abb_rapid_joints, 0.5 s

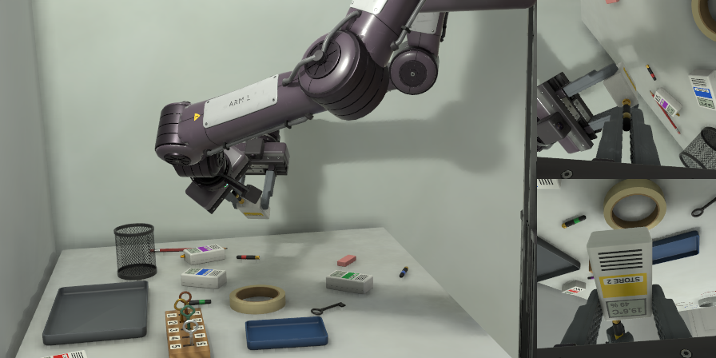R joints 6 12 3 75 -84 -32 -10, 425 -104 178, 6 71 -70, -100 9 1, 44. L joints 27 19 -43 63 -64 5 55, 443 -46 206, -8 -86 -50, 60 36 -72, 7. Torso joints 944. Base. Camera 146 1340 535, 16 -96 -21, -99 -16 -4
T_ROB_R: MoveAbsJ [5.7,12.2,3.0,74.6,-83.8,-32.2,-10.2], vmax, fine, tool0;
T_ROB_R: g_MoveTo 44.0;
T_ROB_L: MoveAbsJ [27.2,18.5,-43.0,63.2,-64.4,5.2,55.3], vmax, fine, tool0;
T_ROB_L: g_MoveTo 6.8;
Set_torso [944.2];
Set_base [0.0,0.0,0.0];

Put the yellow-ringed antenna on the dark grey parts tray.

T_ROB_R: MoveAbsJ [5.8,12.2,3.0,74.4,-83.9,-32.0,-10.3], vmax, fine, tool0;
T_ROB_R: g_MoveTo 34.0;
T_ROB_L: MoveAbsJ [22.9,12.9,-29.1,60.5,-72.5,-4.8,111.6], vmax, fine, tool0;
T_ROB_L: g_MoveTo 0.0;
Set_base [0.0,-0.1,0.0];
